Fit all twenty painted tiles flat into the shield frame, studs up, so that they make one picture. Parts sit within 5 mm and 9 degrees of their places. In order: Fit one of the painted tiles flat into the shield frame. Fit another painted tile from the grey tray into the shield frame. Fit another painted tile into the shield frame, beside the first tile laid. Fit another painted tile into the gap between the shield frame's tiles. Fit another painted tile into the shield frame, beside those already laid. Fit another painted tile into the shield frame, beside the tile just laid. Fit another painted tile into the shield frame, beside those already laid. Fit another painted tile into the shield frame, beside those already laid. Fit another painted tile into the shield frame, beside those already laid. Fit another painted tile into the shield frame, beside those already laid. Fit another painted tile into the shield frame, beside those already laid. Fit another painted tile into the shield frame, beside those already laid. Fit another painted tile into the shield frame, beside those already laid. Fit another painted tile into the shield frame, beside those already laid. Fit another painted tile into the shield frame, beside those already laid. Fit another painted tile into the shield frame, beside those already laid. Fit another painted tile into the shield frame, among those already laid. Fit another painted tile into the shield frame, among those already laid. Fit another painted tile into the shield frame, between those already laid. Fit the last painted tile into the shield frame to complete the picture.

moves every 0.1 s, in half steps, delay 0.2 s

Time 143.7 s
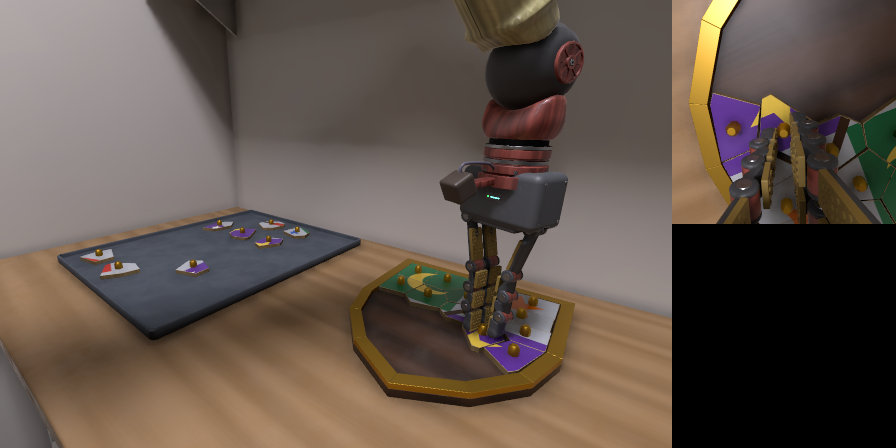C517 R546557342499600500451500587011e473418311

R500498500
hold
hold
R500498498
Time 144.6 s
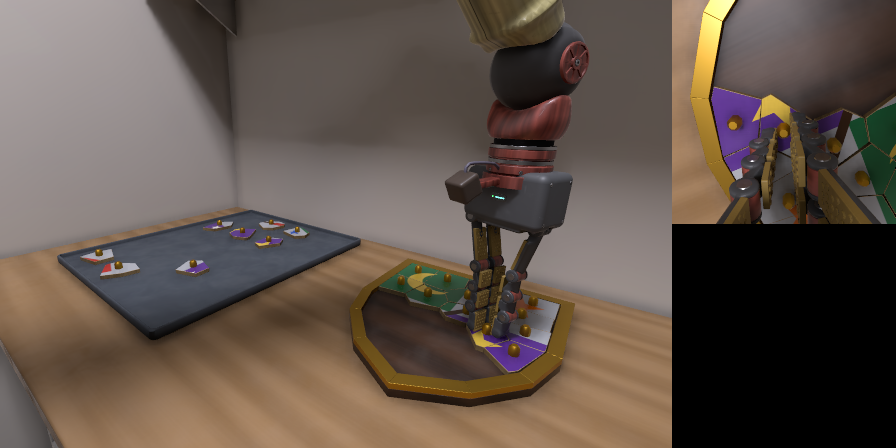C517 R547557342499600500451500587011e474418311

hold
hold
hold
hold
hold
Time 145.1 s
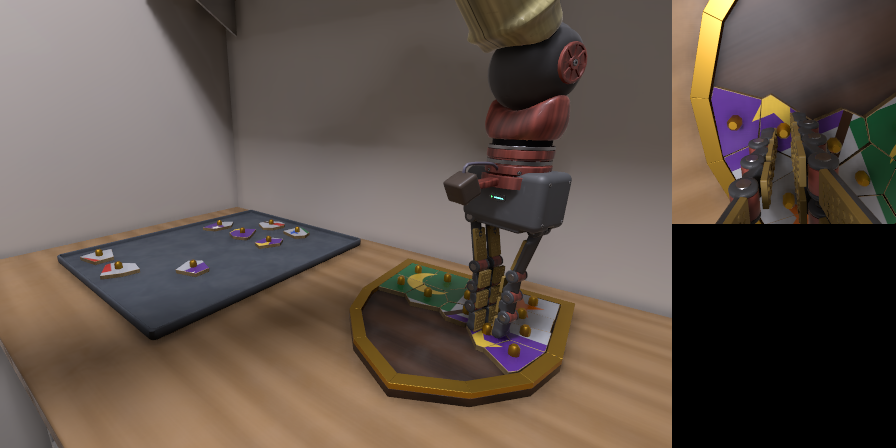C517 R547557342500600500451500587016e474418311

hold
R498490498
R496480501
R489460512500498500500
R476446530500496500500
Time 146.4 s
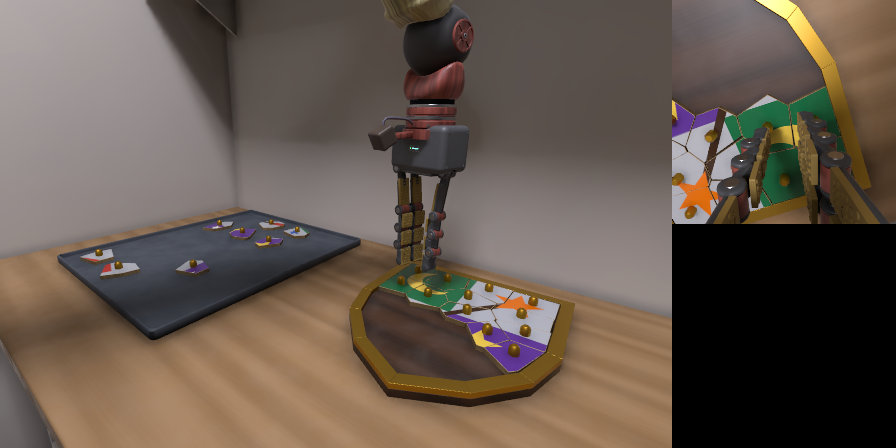C517 R526547373500600499443501582024e459409328

R420494609502490500500
R421496611502490500500
R421496611502490500500
R421496611502490500500
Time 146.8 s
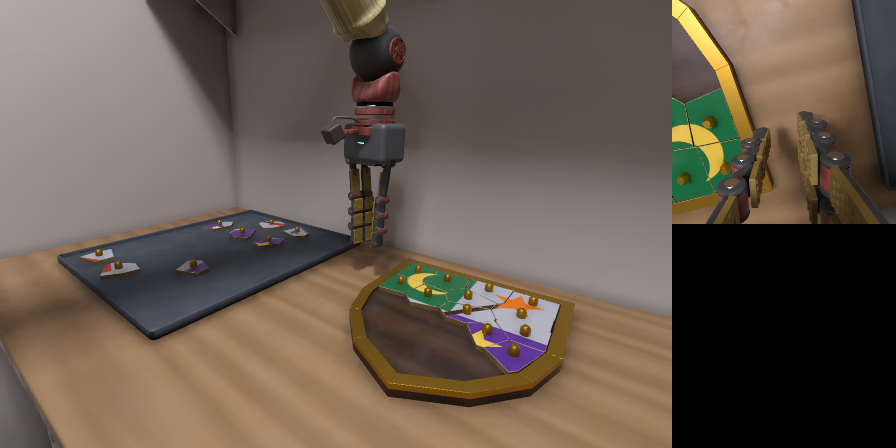C517 R510547396500600499437501578024e450410340

R419498611502490500500
R421496611502490500500
R422502607500490500500
R427508602500492500500
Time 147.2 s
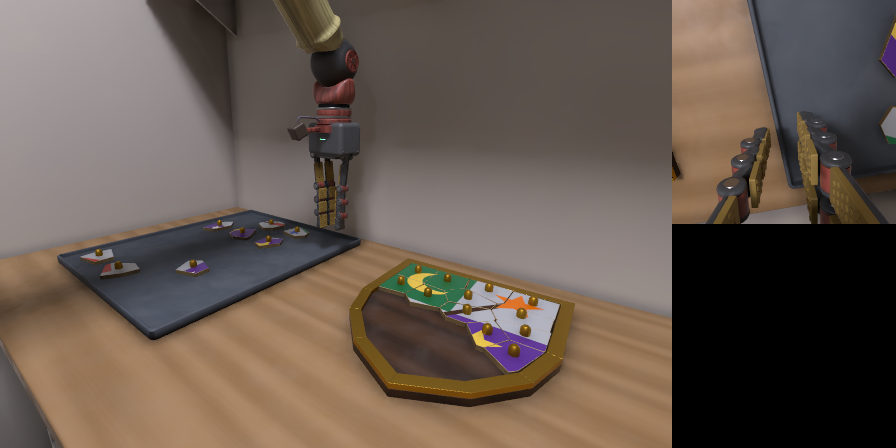C517 R494547419500600500432501573024e441415352

R439520584502492500500
R456526561
R475524532
R489514516502498500500
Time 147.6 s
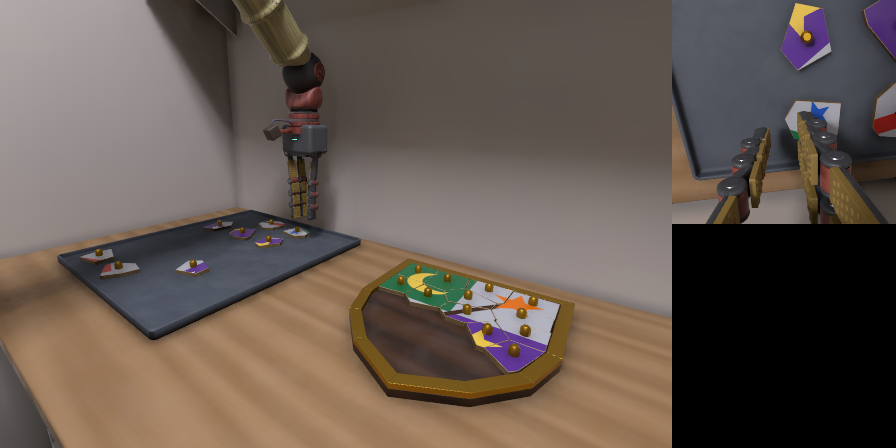C517 R480550439500600499428501569024e435424362

R497504504
hold
hold
hold
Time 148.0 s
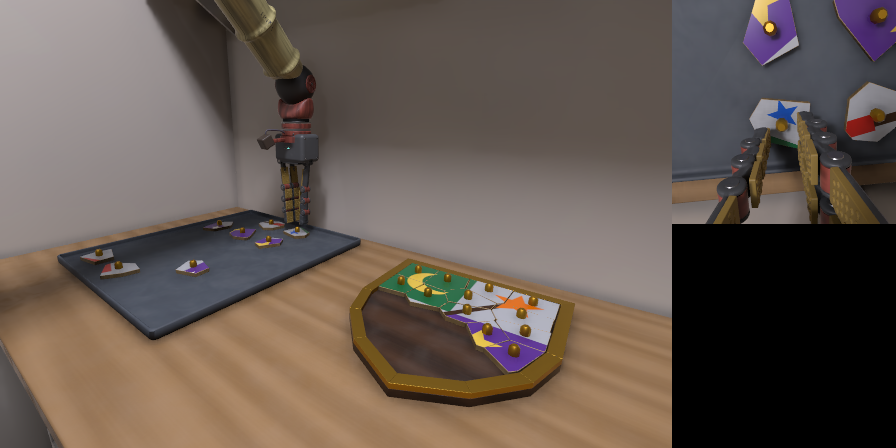C517 R478553442500600499427501568024e434427364

hold
R501496496
R503496494
hold
hold
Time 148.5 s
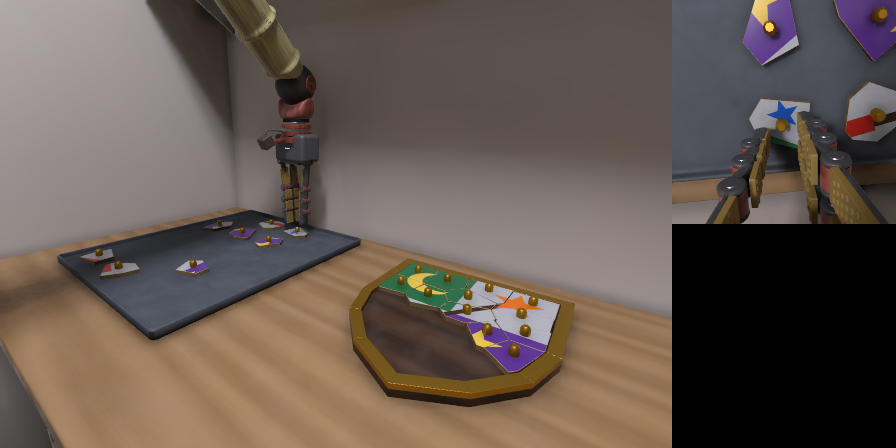C517 R478553442500600500427500569024e434427363

hold
R498502498
R498508498
R498514498
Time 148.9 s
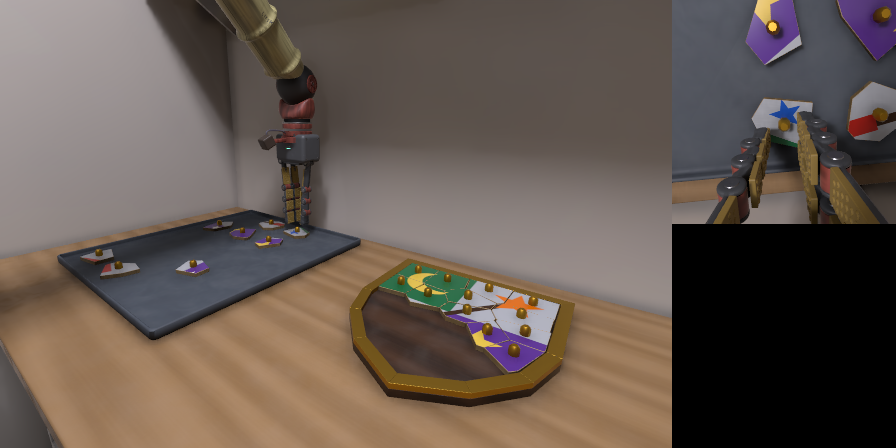C517 R478553442500600500427500569024e434427363

R500516498
R498514498
R498510498502500500476
hold
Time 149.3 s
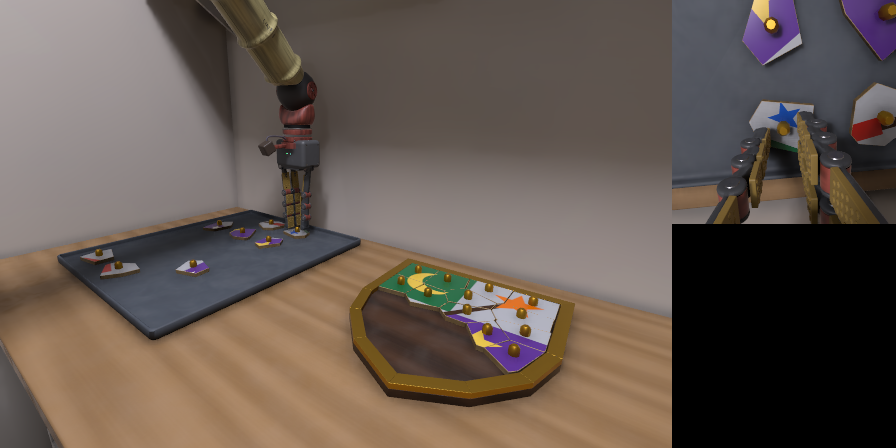C517 R478557442500600499427501569024e435430364

hold
R501496496500500500500
hold
hold
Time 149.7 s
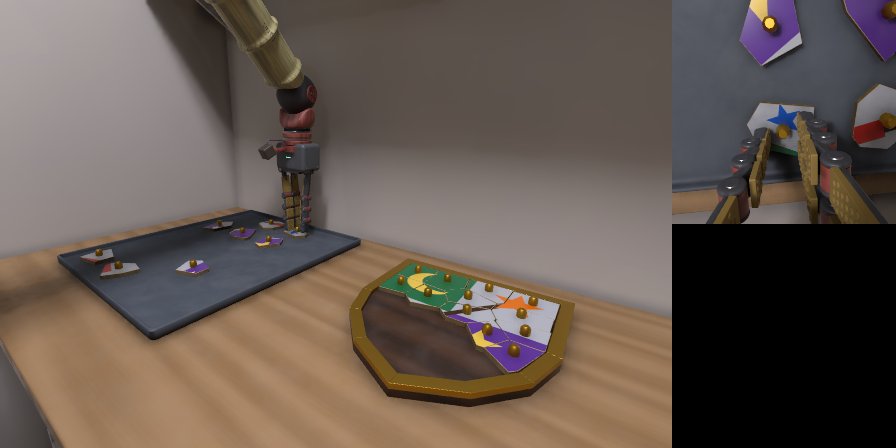C517 R478558442500600500427500569019e435430364

hold
R498496498
hold
hold
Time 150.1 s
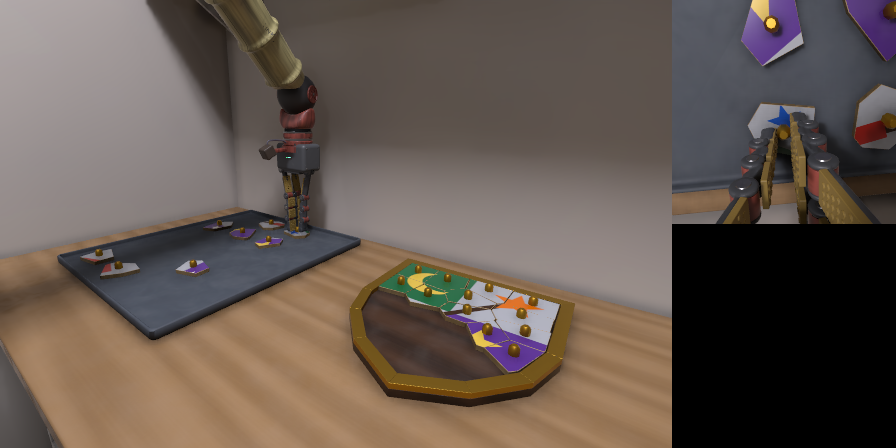C517 R478558442500600500427500569011e435430364

hold
R498490498
R501480496
R507462483500498500500
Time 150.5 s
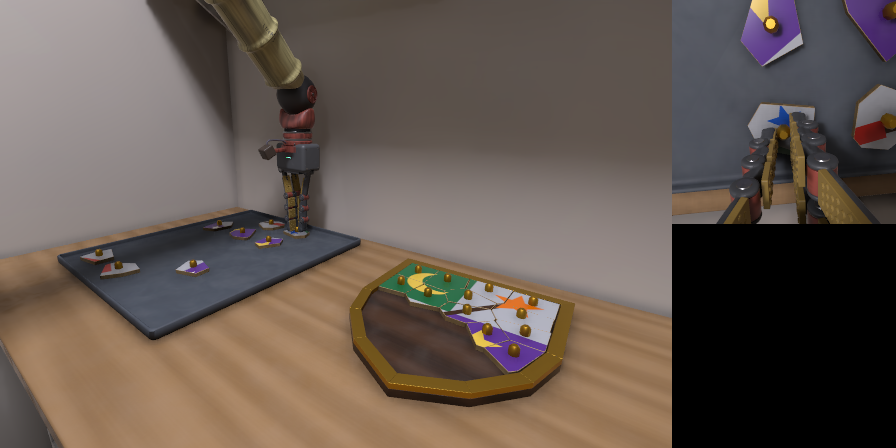C517 R478558442500600500427500569010e435430364

R515448464500494500500
R531446437500490500500
R544460409500486500500
R554478390500482502500
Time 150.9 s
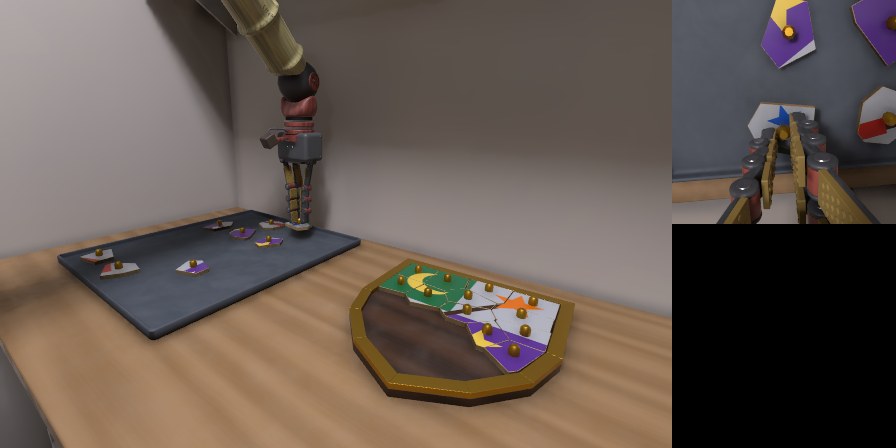C517 R481549436501600500425500566010e436420359

R559490385498480502500
R559496383498480500500
R557498383498480500500
R557496385498480500500
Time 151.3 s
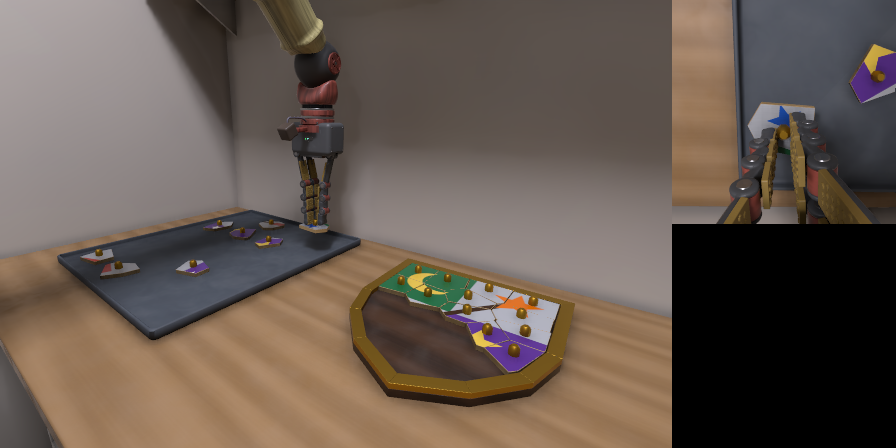C517 R493547413500600501417499555011e442411348

R557496385498480500500
R557498383498480500500
R555498384498482500500
R554502388498482500500
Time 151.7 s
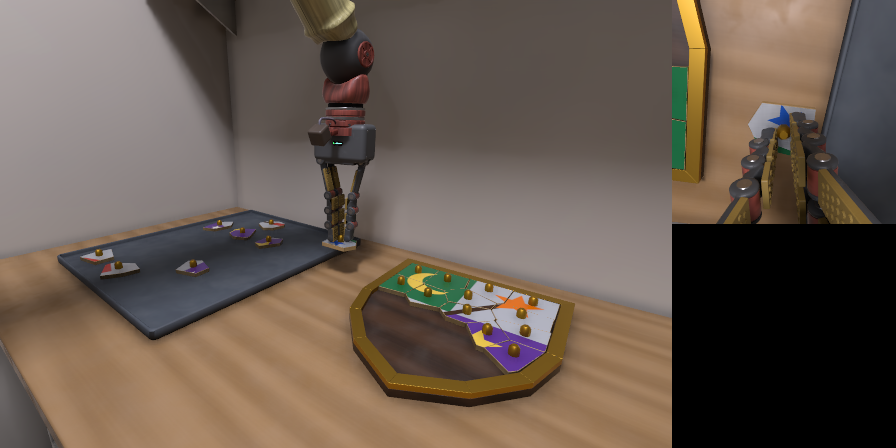C517 R505547390500600501410499543011e450406335

R551508394498482498500
R542518412498486498500
R531524435498490498500
R516524462498494500500
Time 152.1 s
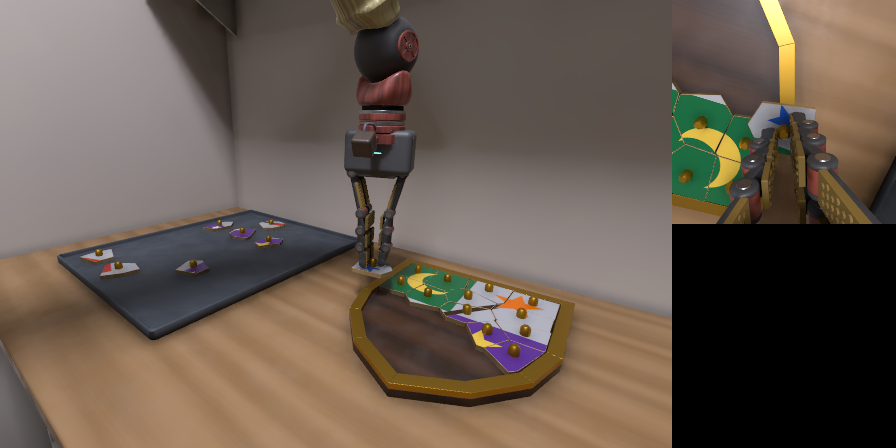C517 R516550369500600501405500532011e456404325

R506514481500496500500
R501502494
R498498498
hold
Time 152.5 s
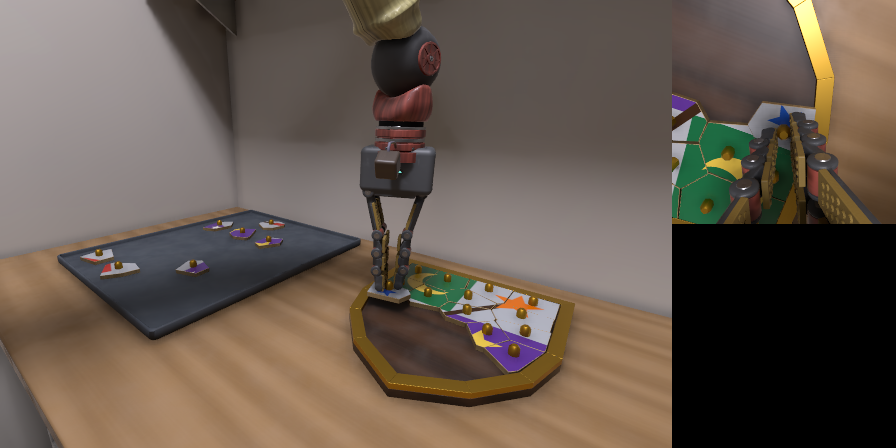C517 R519554364500600500404500529011e459407323

hold
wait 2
R496496501
hold
hold
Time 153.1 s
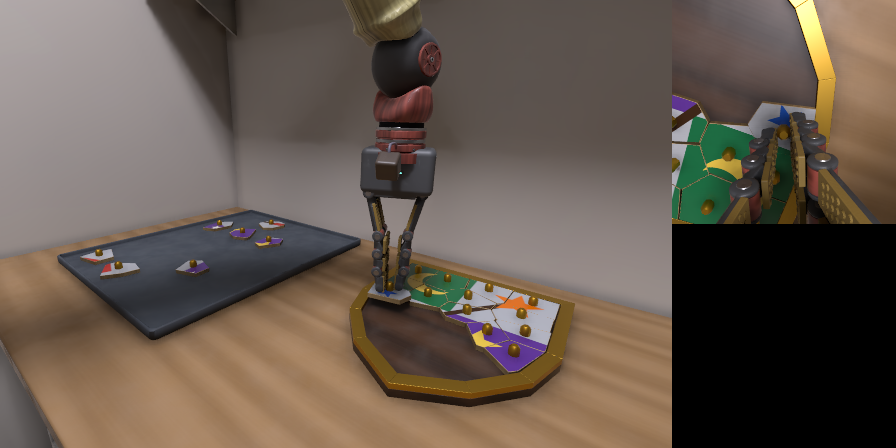C517 R519554364500600500404500529011e459407323

hold
R496498497500496500500
R496500497500494500500
R496504497500494500500
R498508500
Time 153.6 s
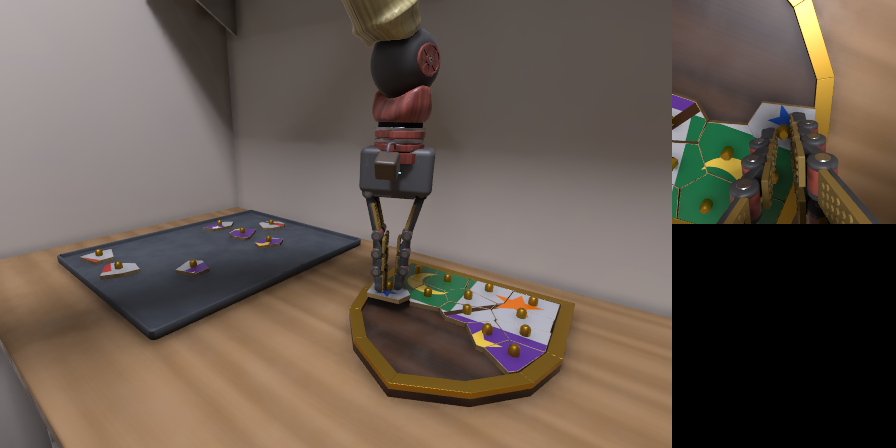C517 R519554364500600500404500527011e459407323

R498510500
R498508500
R498502502
R499500504
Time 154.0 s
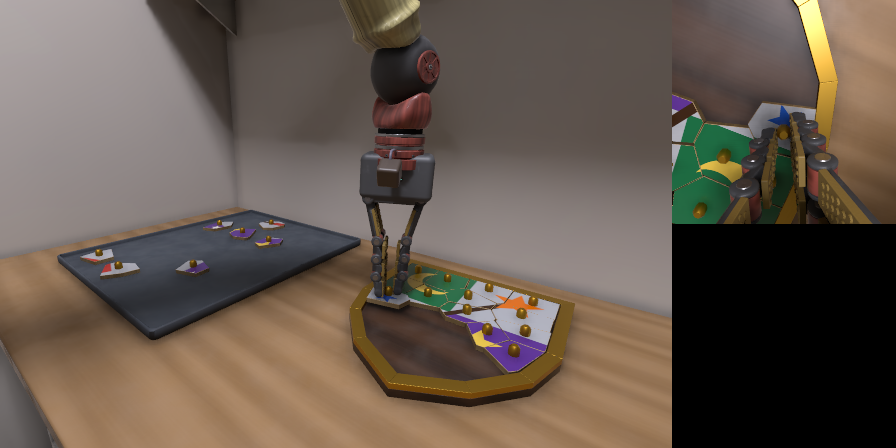C517 R519556364499600500403499525011e460409323

R499500504
R497500504
hold
hold
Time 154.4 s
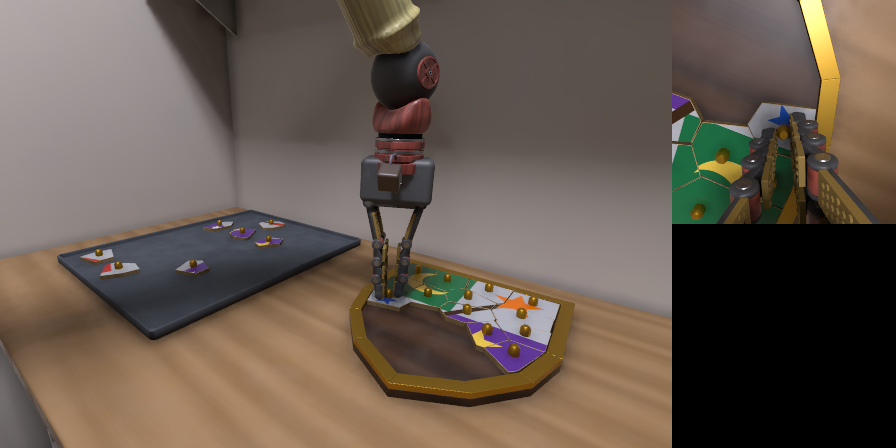C517 R519557364500600500403500525011e460410324

hold
R498498500500500500513
hold
hold
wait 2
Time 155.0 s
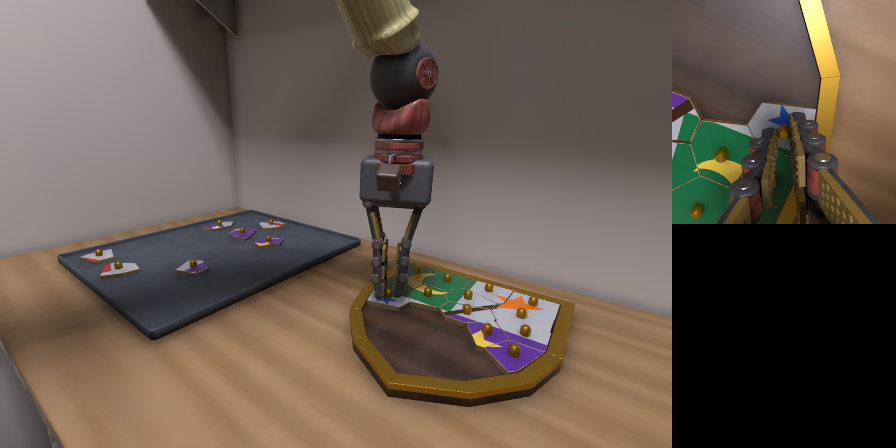C517 R519557365500600500403500525012e460410324

hold
hold
hold
R496492497
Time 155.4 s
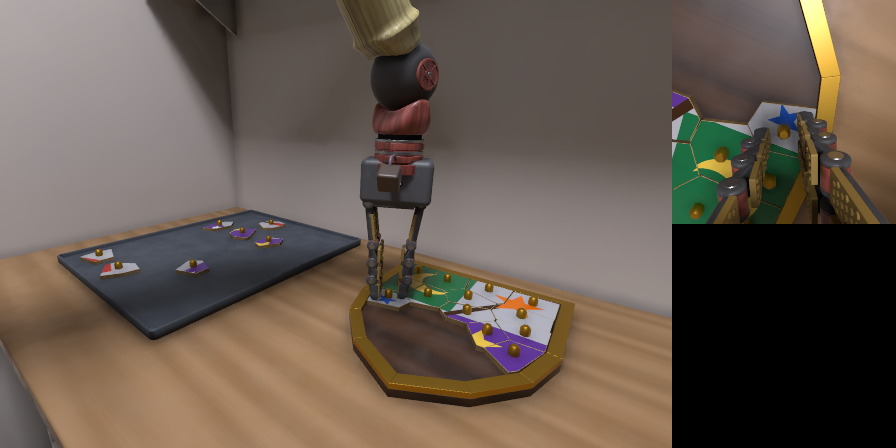C517 R519557365500600500403500525024e460410324

R496486497
R491472504
R483452515
R462446537500504498500
R437454561500506500500
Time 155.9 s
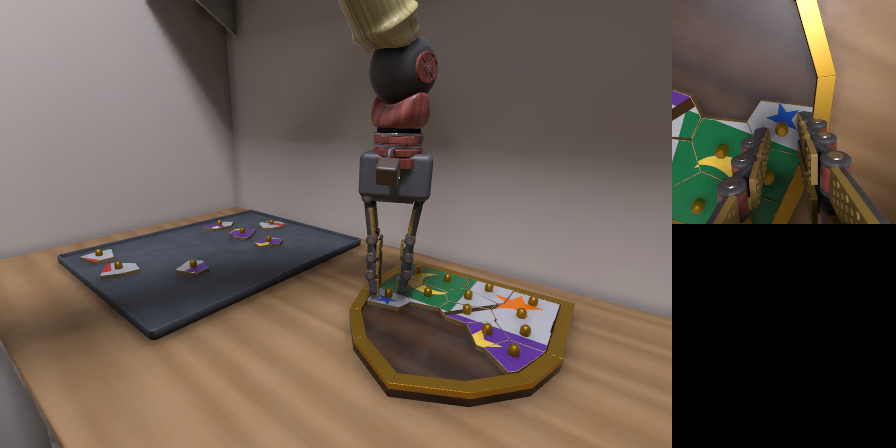C517 R518553366500600500403500525024e458406324

R417474582500508500500
R411486593500510500500
R406494594500512500500
R406496594500510502500
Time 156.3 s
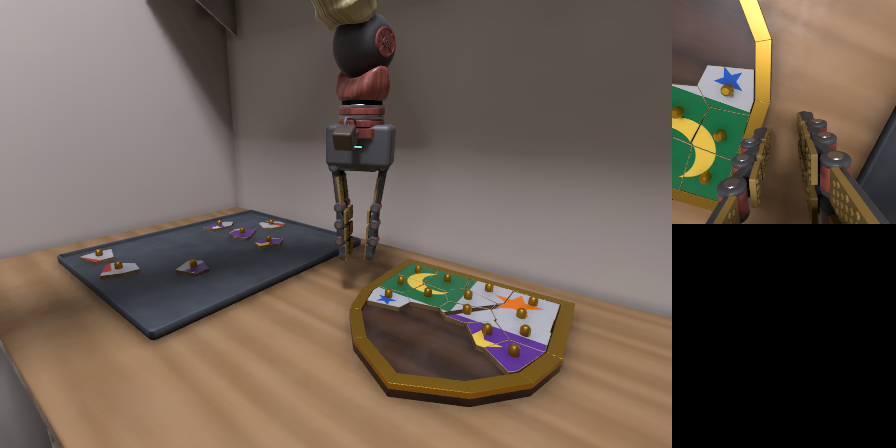C517 R503547381501600500405501531024e448401331

R406496594500510502500
R406496594502510502500
R406498594502510500500
R406496594502510500500
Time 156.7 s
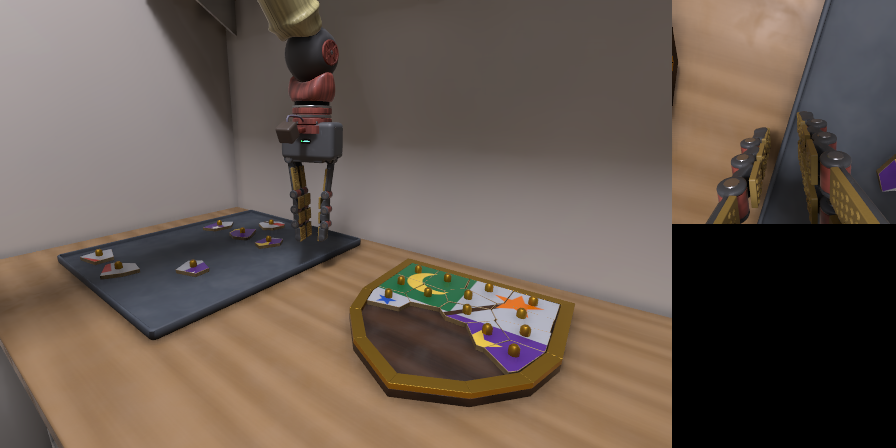C517 R485547400500600499407500538024e438402342

R406496594502510500500
R408496596502510500500
R410500595502510500500
R411504589502510500500
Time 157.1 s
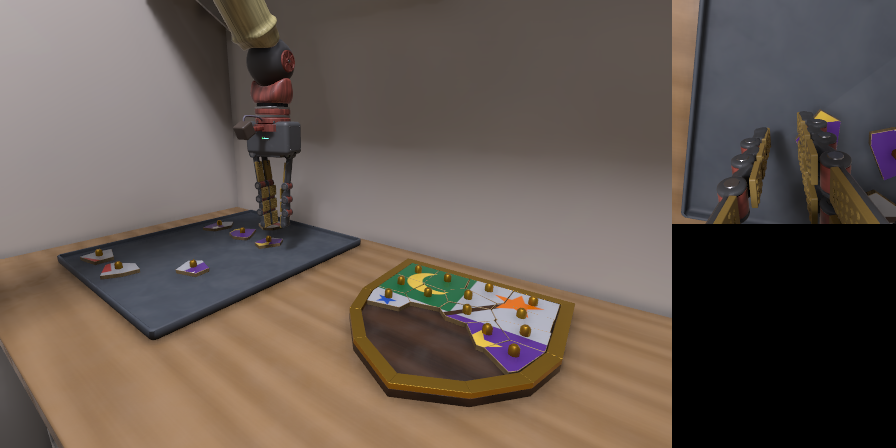C517 R466547420501600499410501544024e428405352

R422514576502508502500
R439524561502506502500
R462528539502504500500
R482518521502504500500
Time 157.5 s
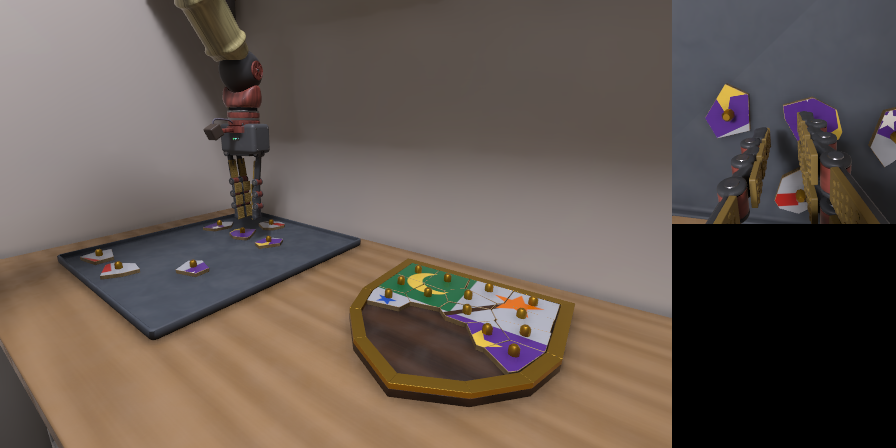C517 R449550436500600499413501550024e419412362

R493508507
hold
hold
hold
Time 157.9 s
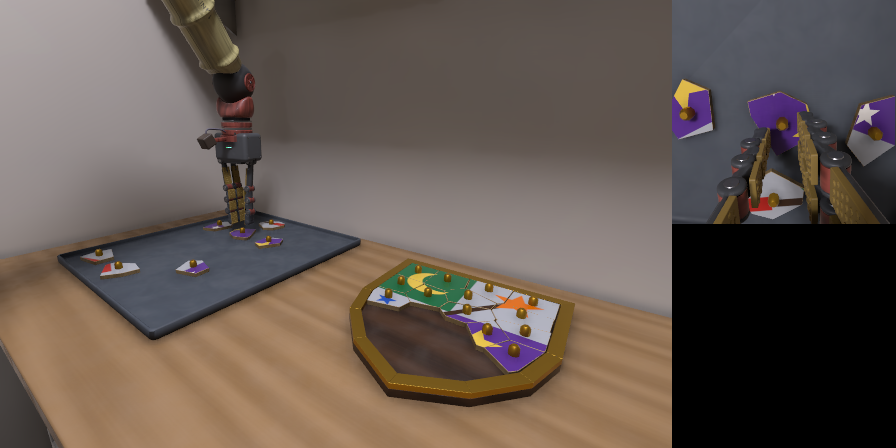C517 R447553440500600499414501551024e418415364

hold
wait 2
R503496494
hold
R503496494
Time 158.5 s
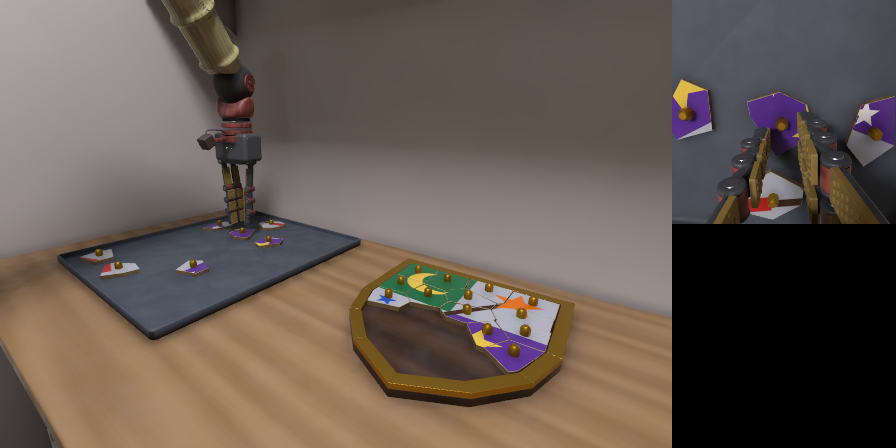C517 R447553440500600500414500551024e418415364

hold
hold
hold
R500502498
R500508500
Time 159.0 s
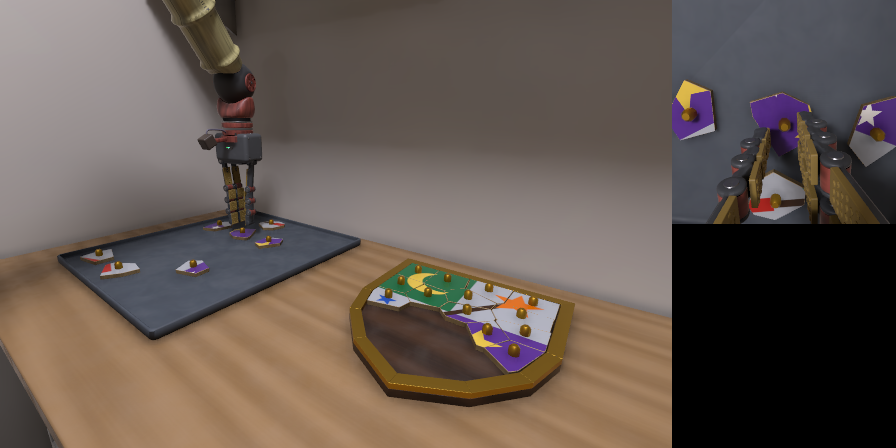C517 R447553439500600500414500551024e418415364

R500516500
R500518498
R501516496
R501508496502500500476
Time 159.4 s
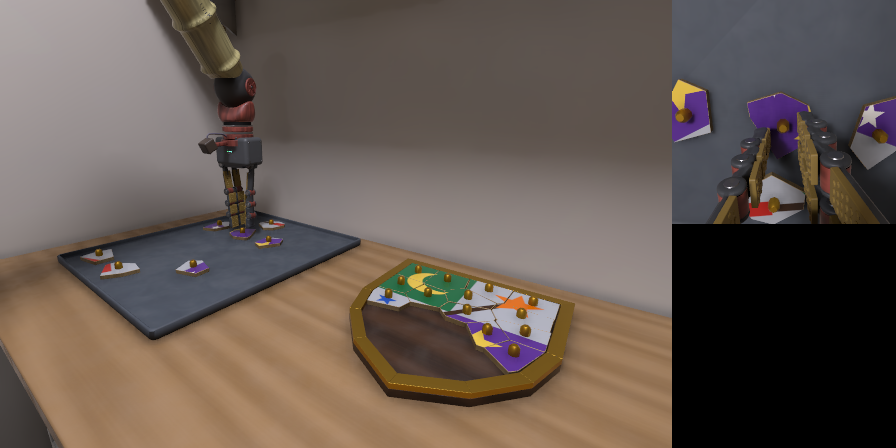C517 R447556440500600499414500551024e419417365

hold
hold
R500496498
hold
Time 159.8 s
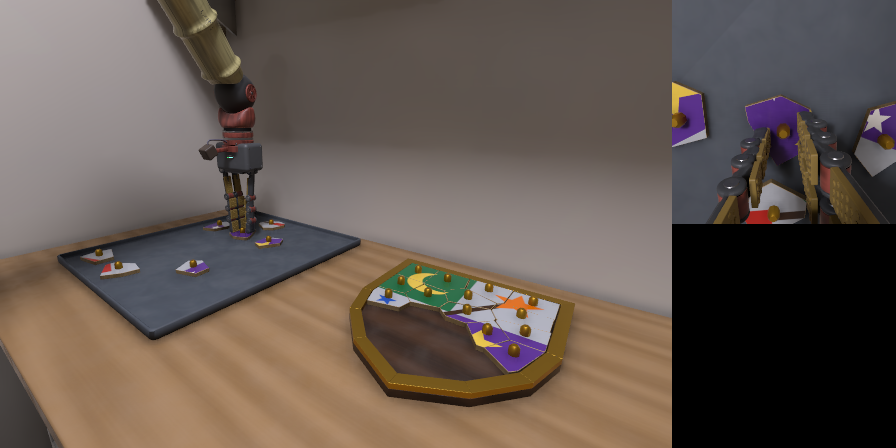C517 R447558440500600500414500551024e419418365

hold
hold
hold
hold
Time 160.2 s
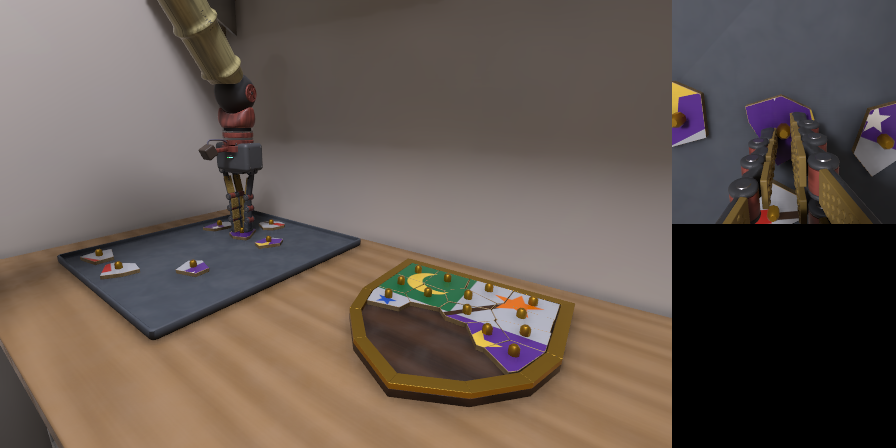C517 R447558440500600500414500551011e419418365

hold
hold
R501490496
R503480494
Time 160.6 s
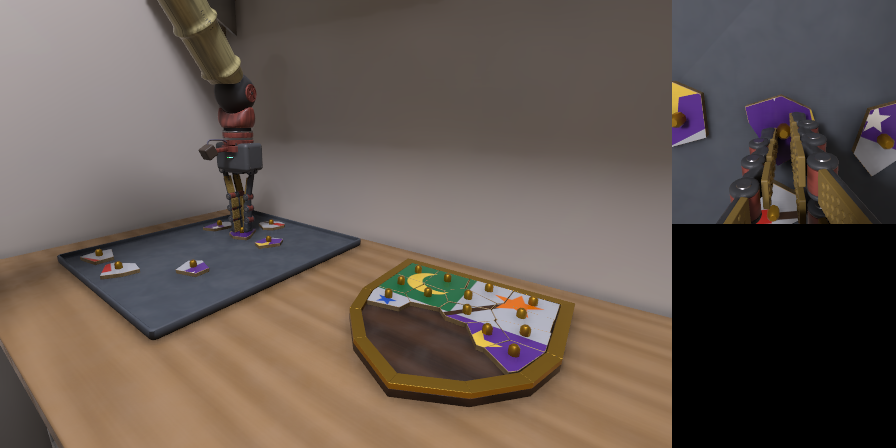C517 R447558440500600500414500551011e419418365

R511462484500504500500
R525448468500510500500
R546448442500518500500
R563460419498526502500
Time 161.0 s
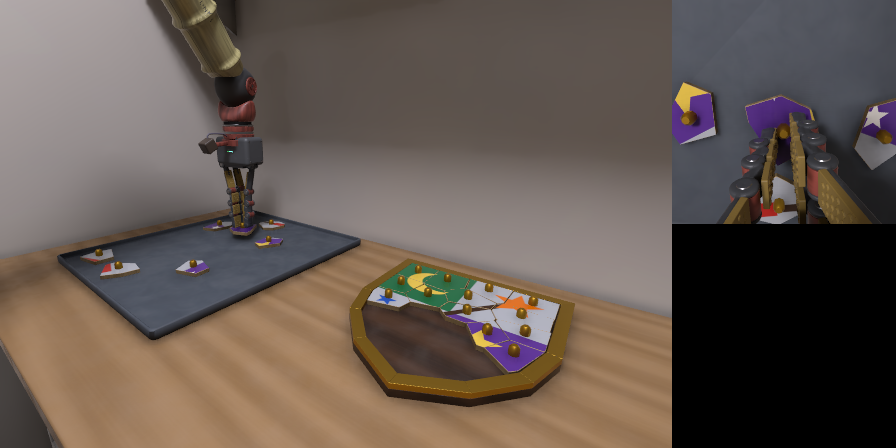C517 R449552437500600501416500554011e419413362

R576480401498532502500
R581490398498534500500
R581496396498536500500
R581498396498536500500
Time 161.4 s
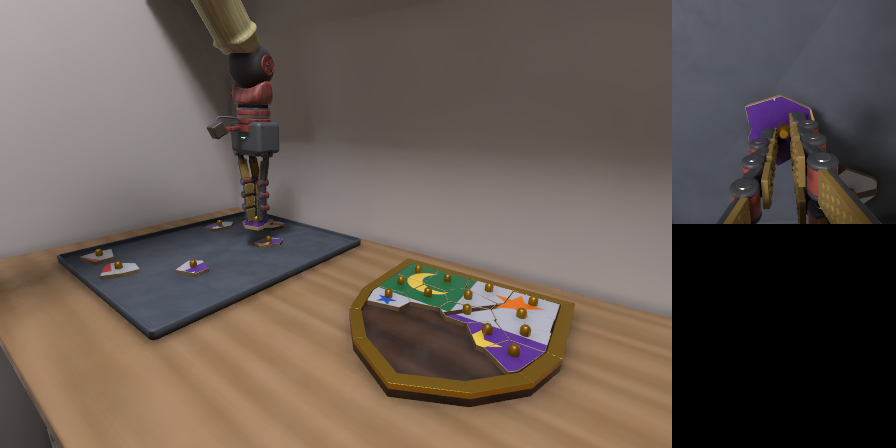C517 R463547419500600500428499570011e427404352

R581498396498536500500
R581496396500534498500
R580496395498534498500
R580496395498534498500
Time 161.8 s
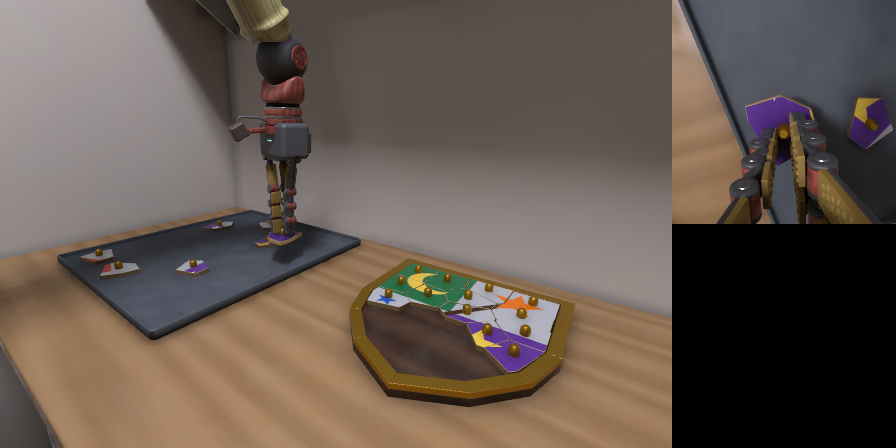C517 R480547399499600500448499585011e436400341

R580498395498536500500
R579498397498536500500
R579498397498534500500
R579496397498534500500
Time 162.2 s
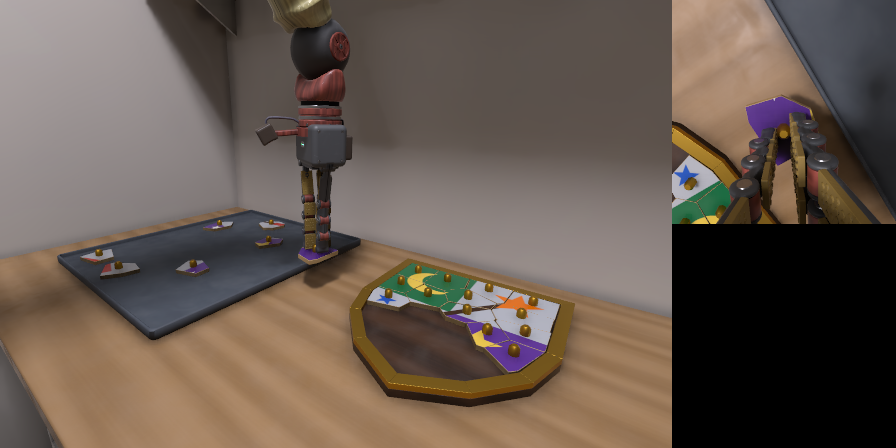C517 R497547378499600500471499596011e446398330

R579496397498536498500
R579496397498536498500
R577498397498534498500
R579498397498534500500
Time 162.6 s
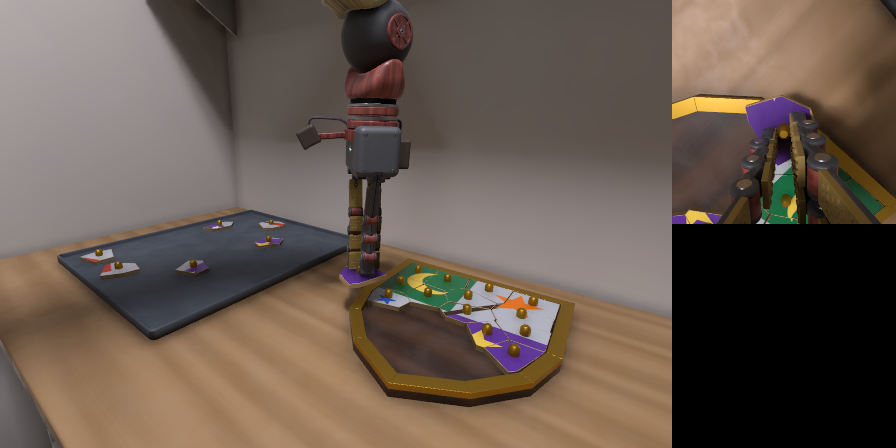C517 R514547357500600500495500600011e455399318

R576502401498534500500
R573506406498532498500
R558518422498526498500
R544524443498520498500
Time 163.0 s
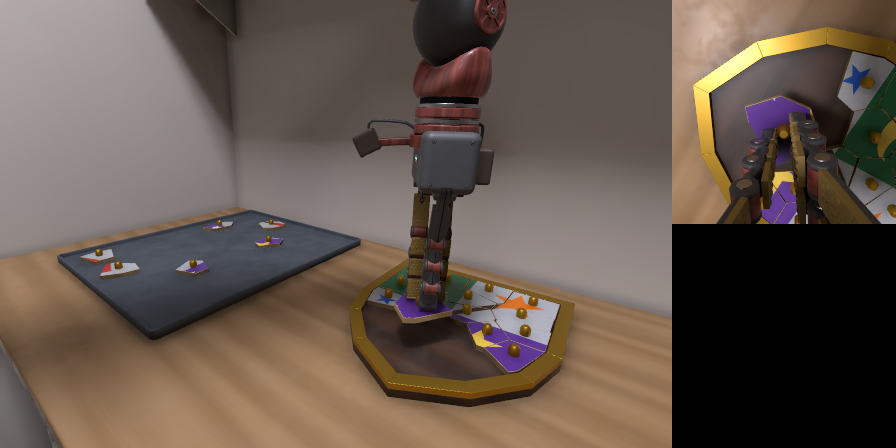C517 R530548337499600500519500598011e464402307

R523524466498512498500
R511514484
R501504494500502498500
hold
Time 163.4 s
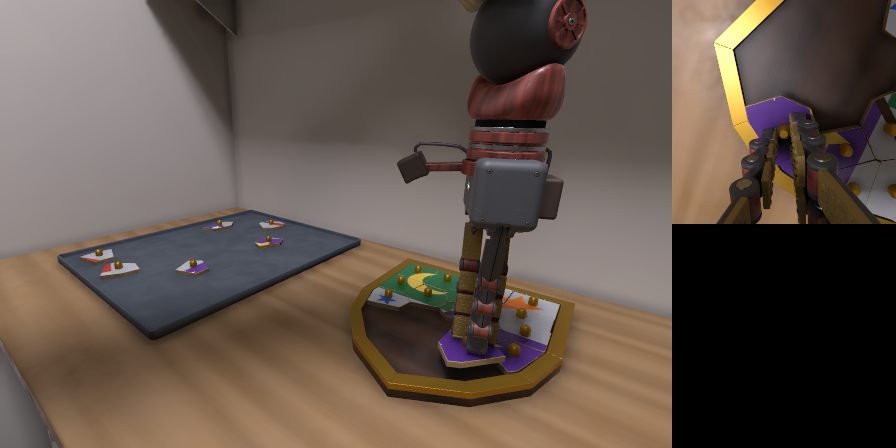C517 R537553328500600500528500596011e468407303

hold
hold
hold
hold
R495496503
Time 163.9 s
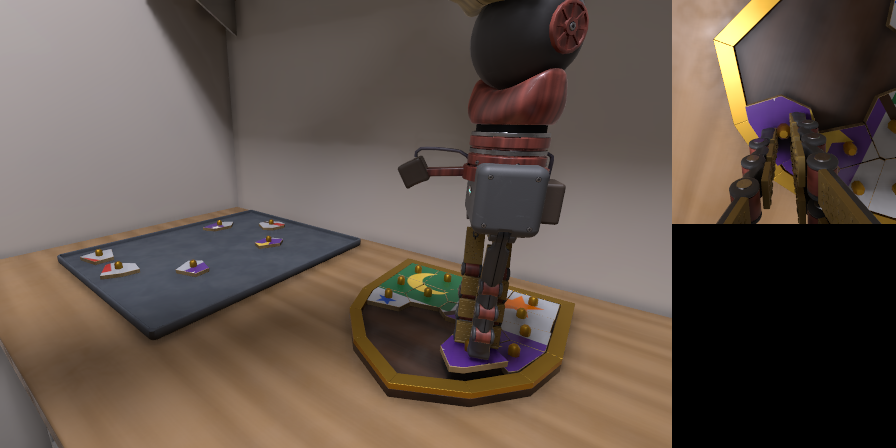C517 R537554328500600500529500596011e469407303

R493496503
hold
hold
hold
